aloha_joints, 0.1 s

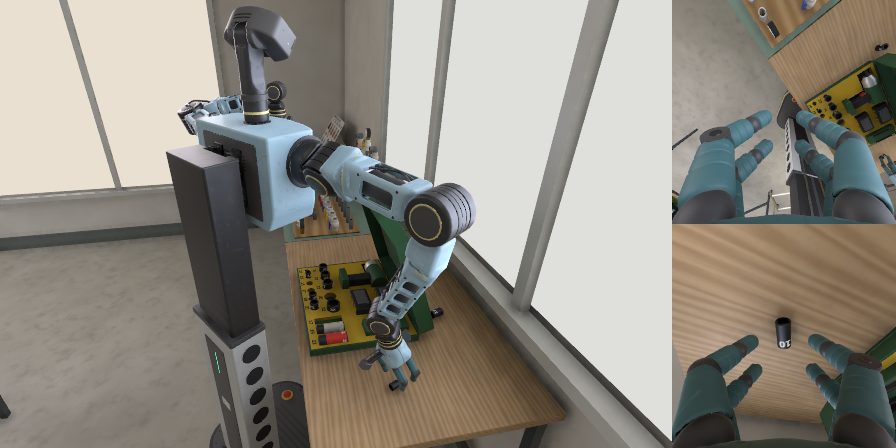R joints 32 93 -122 118 -30 -33 39, 125 -422 51, 27 -7 -96, 25 97 0, 51, tips 18 -34 131, 19 33 131, -19 33 131, -19 -33 131. L joints 84 85 -64 133 104 -105 160, 331 300 437, 0 0 -100, 34 -94 0, 24, tips 19 20 131, 19 -20 131, -19 -20 131, -19 20 131. Torso joints 855. Base. Camera -451 -784 812, 63 64 -45, 71 -70 -1
[1.474, 1.478, -1.114, 2.324, 1.816, -1.837, 2.796, 0.22, 0.019, 0.020, 0.131, 0.019, -0.020, 0.131, -0.019, -0.020, 0.131, -0.019, 0.020, 0.131, 0.563, 1.631, -2.133, 2.068, -0.521, -0.574, 0.677, 0.46, 0.018, -0.034, 0.131, 0.019, 0.033, 0.131, -0.019, 0.033, 0.131, -0.019, -0.033, 0.131, 0.855, 0.000, 0.000, 0.000]

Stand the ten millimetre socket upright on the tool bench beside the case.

[1.474, 1.477, -1.114, 2.323, 1.816, -1.837, 2.796, 0.22, 0.019, 0.020, 0.131, 0.019, -0.021, 0.131, -0.019, -0.021, 0.131, -0.019, 0.021, 0.130, 0.558, 1.746, -2.089, 2.190, -0.314, -0.529, 0.657, 0.49, 0.018, -0.036, 0.131, 0.019, 0.036, 0.131, -0.019, 0.036, 0.131, -0.019, -0.036, 0.131, 0.855, 0.000, 0.000, 0.000]
